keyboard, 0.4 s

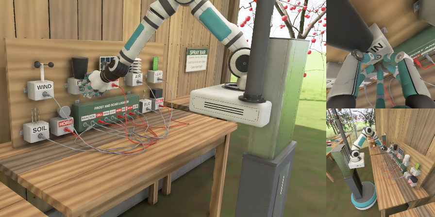R -352 274 1348, -69 52 50, 43 85 -31, 38, tips 0 -30 147, 24 -8 147, 16 20 147, -16 19 146, -24 -8 146. Base. Camera 514, 1 25 97, 100 -6 0

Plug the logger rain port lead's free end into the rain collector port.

> d2 s2 i1 e1 j2 z2 thumb 0 3 -1 index -1 0 0 middle -1 1 1 ring 1 1 0
